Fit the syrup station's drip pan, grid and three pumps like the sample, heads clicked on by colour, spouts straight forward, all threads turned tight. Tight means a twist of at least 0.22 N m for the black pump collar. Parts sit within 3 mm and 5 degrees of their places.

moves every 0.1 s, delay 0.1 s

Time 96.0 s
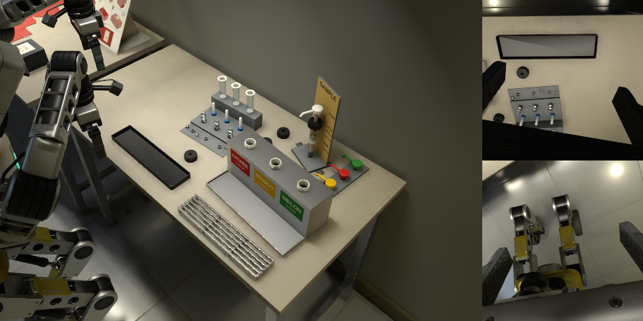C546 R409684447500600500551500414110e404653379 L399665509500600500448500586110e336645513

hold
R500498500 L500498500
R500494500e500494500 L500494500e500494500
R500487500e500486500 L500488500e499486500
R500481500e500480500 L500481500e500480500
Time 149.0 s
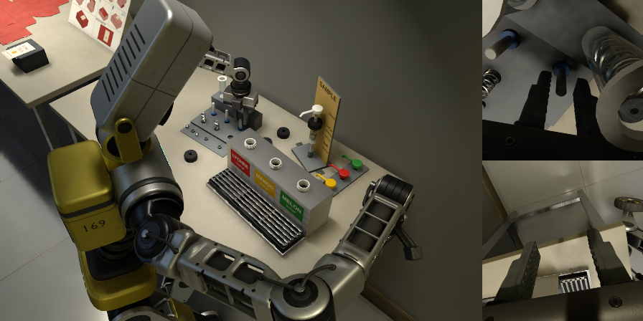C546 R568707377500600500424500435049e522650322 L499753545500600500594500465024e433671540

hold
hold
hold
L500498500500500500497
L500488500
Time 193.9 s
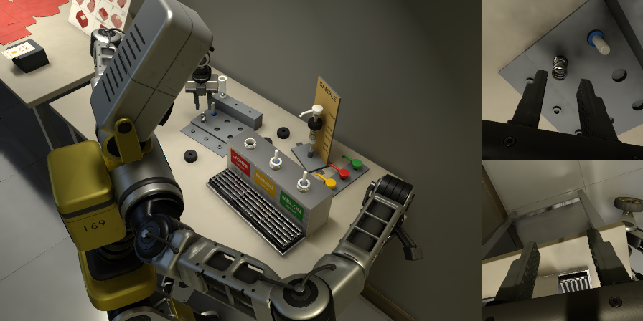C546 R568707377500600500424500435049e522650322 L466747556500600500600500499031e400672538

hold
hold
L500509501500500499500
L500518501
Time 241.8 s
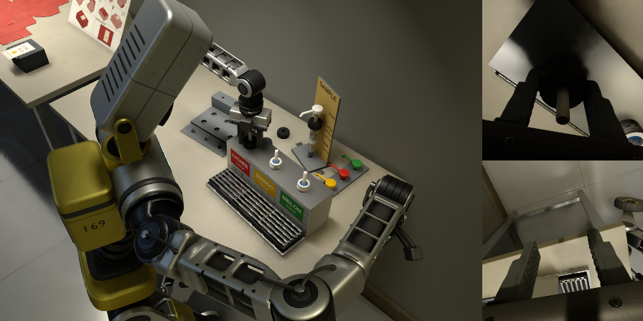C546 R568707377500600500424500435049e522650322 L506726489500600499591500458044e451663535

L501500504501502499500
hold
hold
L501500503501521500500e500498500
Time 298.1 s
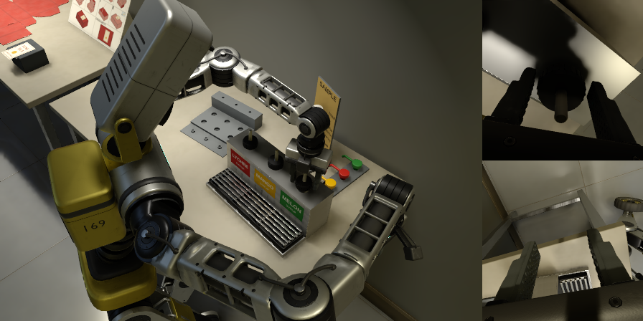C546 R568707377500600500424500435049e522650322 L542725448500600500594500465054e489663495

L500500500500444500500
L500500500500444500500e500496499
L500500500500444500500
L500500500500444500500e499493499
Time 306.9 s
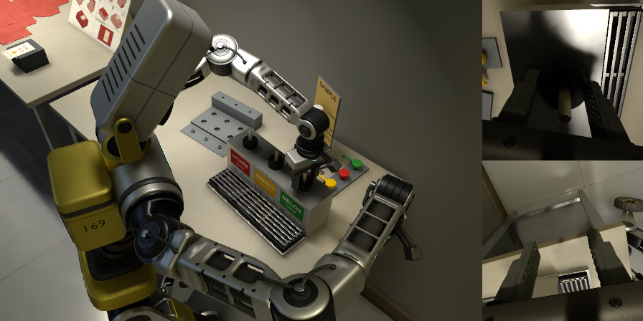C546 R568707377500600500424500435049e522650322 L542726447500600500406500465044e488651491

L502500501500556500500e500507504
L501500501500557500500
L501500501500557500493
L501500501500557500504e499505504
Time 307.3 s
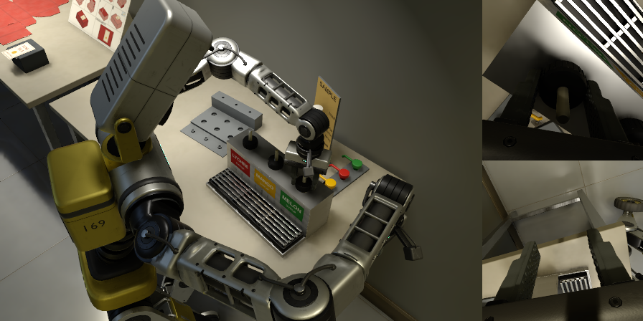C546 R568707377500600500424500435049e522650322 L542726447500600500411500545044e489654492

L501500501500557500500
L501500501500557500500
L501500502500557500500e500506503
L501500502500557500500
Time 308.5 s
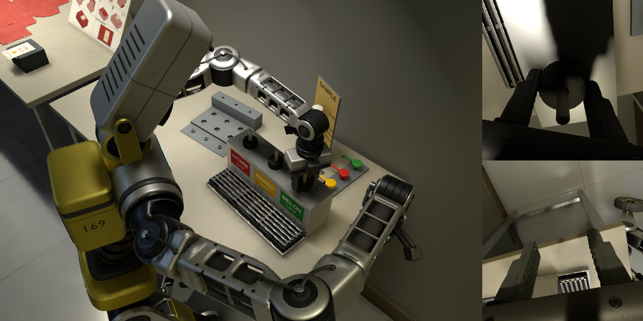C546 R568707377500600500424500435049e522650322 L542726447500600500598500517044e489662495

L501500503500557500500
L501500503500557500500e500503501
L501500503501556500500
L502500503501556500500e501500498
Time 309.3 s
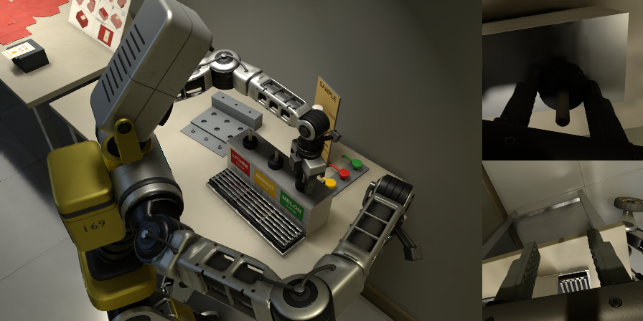C546 R568707377500600500424500435049e522650322 L542726447499600500531500405044e489665495

L501500502
L501500502500504499500
L501500502500522499500
L501500502500538500500
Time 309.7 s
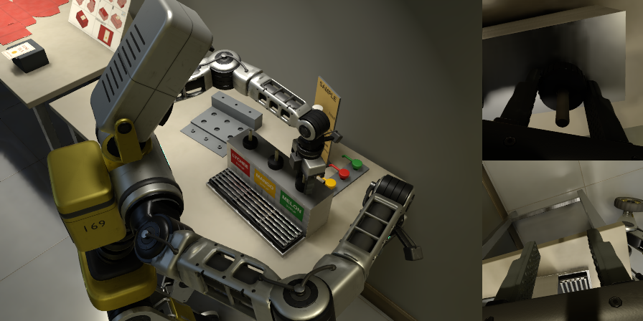C546 R568707377500600500424500435049e522650322 L542726447500600500525500403044e489665496

L500500502501531500500
L499500502
hold
L498500502500502501500
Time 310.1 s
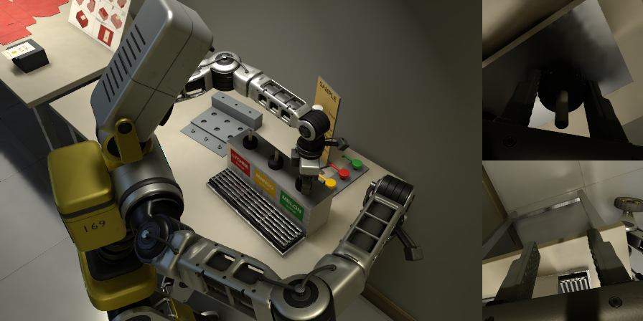C546 R568708377500600500424500435049e522650322 L543726447500600500493500400044e489666496

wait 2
L498500502500481501510e500496500
L498500502500460501500
L499500502500449500500
L500501500500449500500e500495499
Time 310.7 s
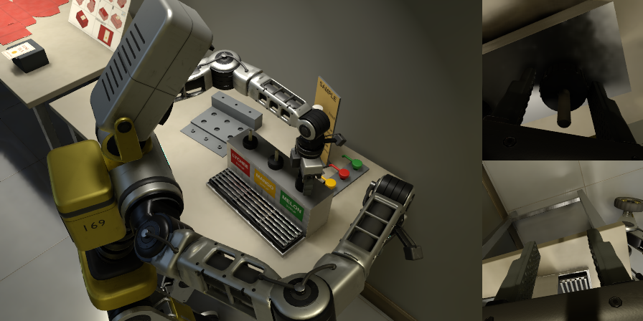C546 R568707377500600500424500435049e522650322 L542726448500600500520500402054e489665496

L500500499500449500500
L500499499500449500500
L500500500500449500500
L500501500500449500500e500496499
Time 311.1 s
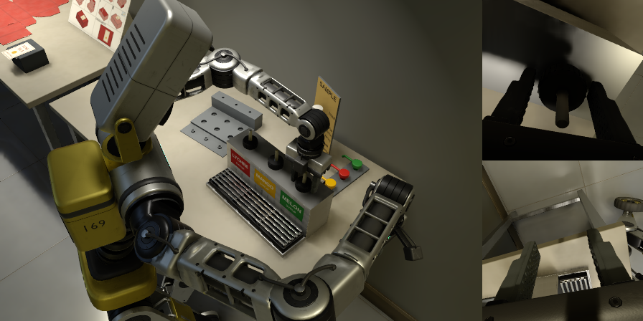C546 R568707377500600500424500435049e522650322 L542726448500600500582500442054e489664496

L500500500500449500500
L500499499500449500500
L500500500500449500500e500496499
L500500500500449500500
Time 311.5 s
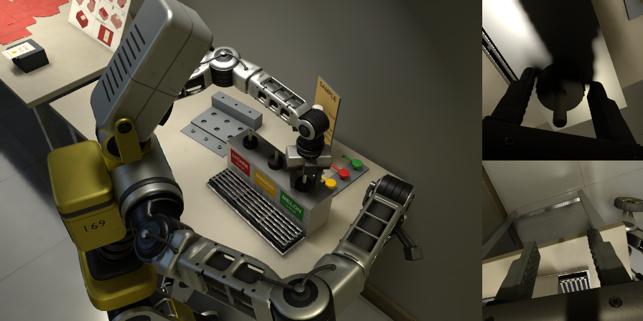C546 R568707377500600500424500435049e522650322 L542726448500600500599500513054e489663495

L500500500500448500500e499493499
L500500500499448500500
L500500500500449500500
L500500500500456500485
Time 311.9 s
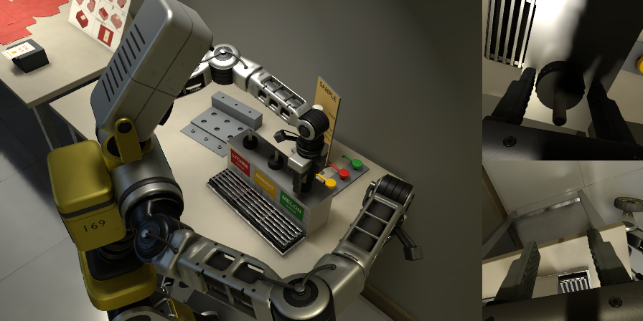C546 R568708377500600500424500435049e522650322 L542726448500600500563500577054e489660495

L500500500500492500500e500497499
L501500502500531500500
L500500502500551500500
L500500502500552500493
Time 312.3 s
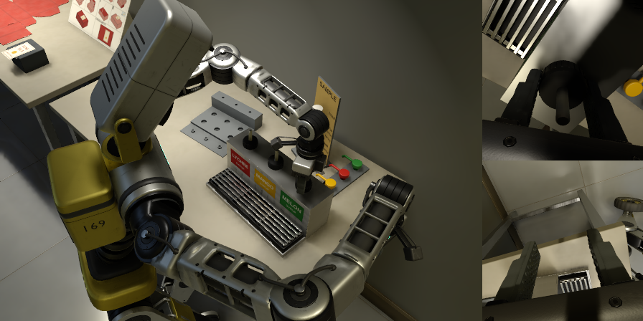C546 R568707377500600500424500435049e522650322 L542726447500600500551500586044e489660495

L500500503500535500500
L501500502500515500504
hold
hold
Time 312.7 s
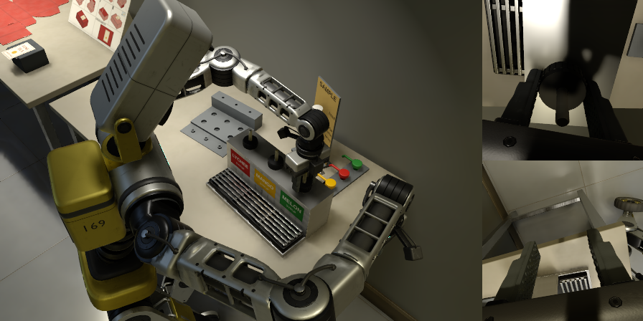C546 R568707377500600500424500435049e522650322 L542726447500600499584500554043e489662495

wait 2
L501500502500521500500e500499500
L501500502500539500500
L501500502500547500500
L501500502500544500500e500503501
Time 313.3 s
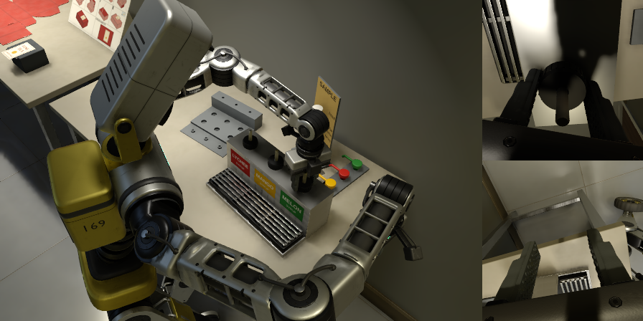C546 R568707377500600500424500435049e522650322 L542726447500600500595500531045e489662495

L501500502500529500500
hold
hold
hold
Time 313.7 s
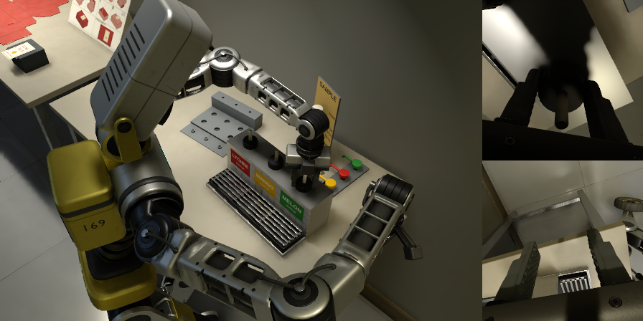C546 R568707377500600500424500435049e522650322 L542726448500600500600500491044e489663496

R494497502 L501500499500503500510
R487493503 L501499499
R480488505 L500492499
R475485506 L500484500
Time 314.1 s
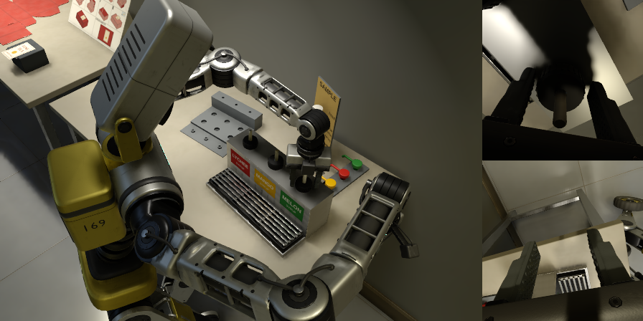C546 R565706378500600500424500435049e521650321 L542726448500600500599500489054e489663495

R475486506 L500474500
R480489505 L500469501e497482499
R487493503 L500470500
R492495502 L500476500
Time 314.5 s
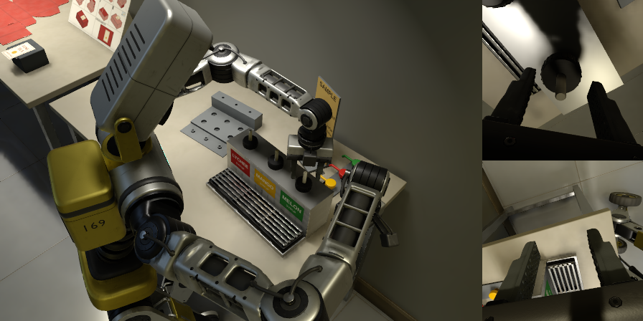C546 R555701380500600500424500435049e519649319 L542716448500600500599500489054e488658495

R496498501 L500484500
L500490500
R500500500 L500495500
hold
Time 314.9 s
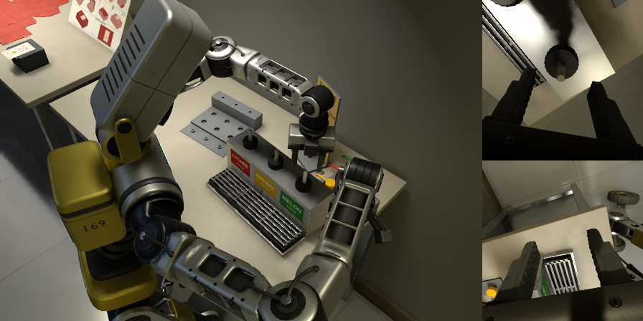C546 R553699381500600500424500435049e518649318 L542709448500600500599500488054e488654495

hold
hold
B500500502
B500500509
B499500519
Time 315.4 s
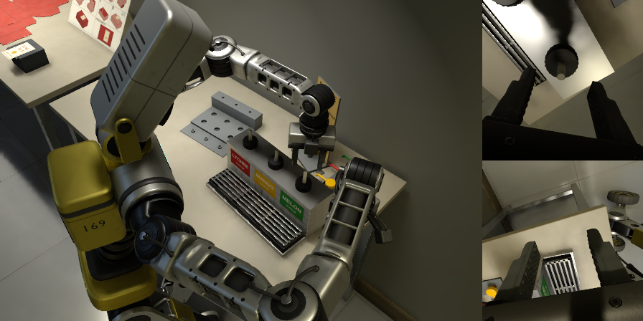C546 R553699381500600500424500435049e518649318 L542708448500600500599500489054e488654495

B499500529
R500500501 L499500501 B499500539
B499500548
B498500556
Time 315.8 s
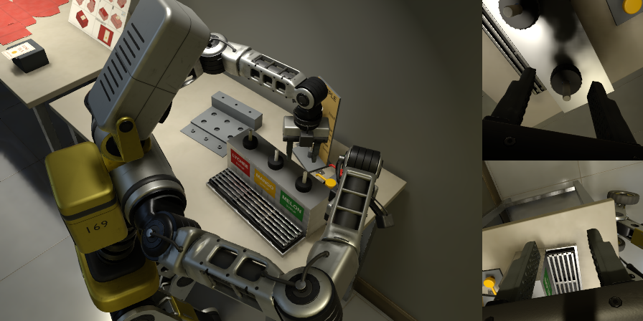C546 R555699391500600500429500429049e525649325 L539708456500600500600500497054e480654499

R500500501 L500500501 B498500563
B498500569
B498500575
B498500579
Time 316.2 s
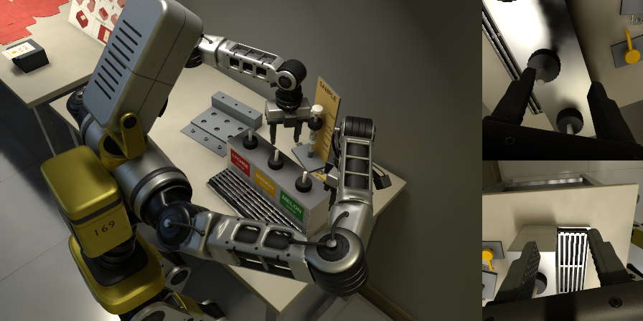C546 R556699414500600500443500418049e538648344 L528708475500600500599500515054e463654506

L499500500 B498500581
L499500500500499500500 B498500582
B497499582
B497499580
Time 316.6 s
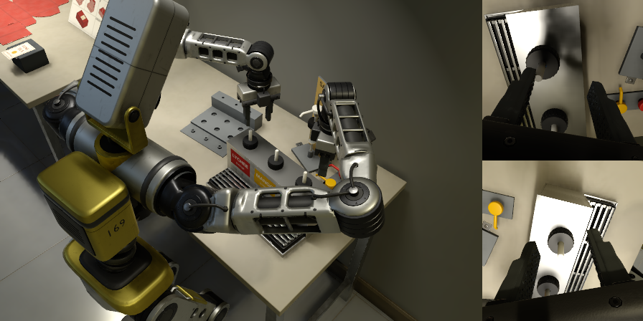C546 R551699443500600500465500407049e550648371 L509708496500600500592500538054e438654511

B498500578
B498500574
R499500501 B498500569
B498500563
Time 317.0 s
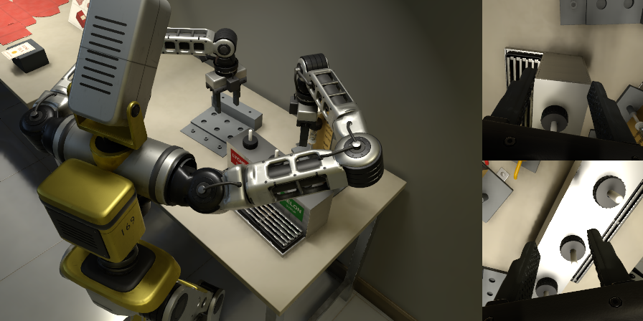C546 R540699469500600500487500401049e556648399 L486708511500600499581500559054e414654509

R500500499 B499500555
L501500500 B499500547
R501500499 B499500538
L501500499500501500500 B499500529
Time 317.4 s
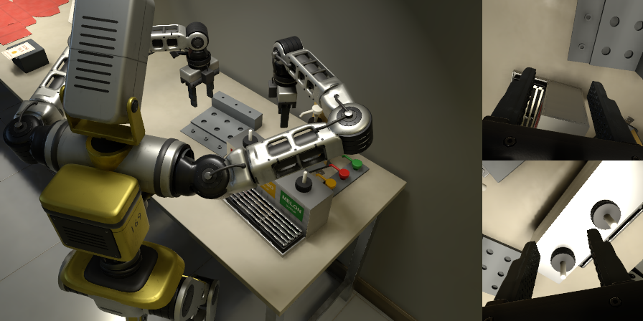C546 R527699486500600500504500400049e555648420 L468708519500600499570500572054e397654505

B500500519
R501500500 L501500500 B500500509
hold
R501500499
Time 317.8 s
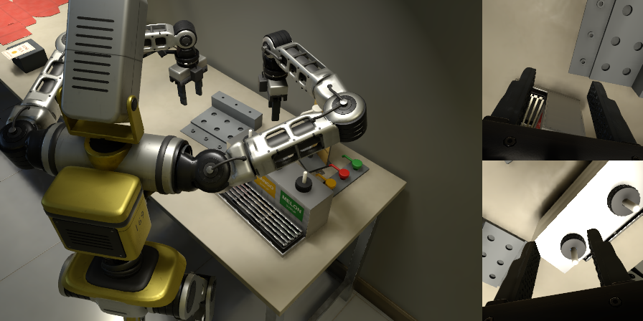C546 R522699492500600500510500401049e554648427 L461708521500600499566500575054e392654502

hold
hold
R507499500501504501504
R514498499502508502500
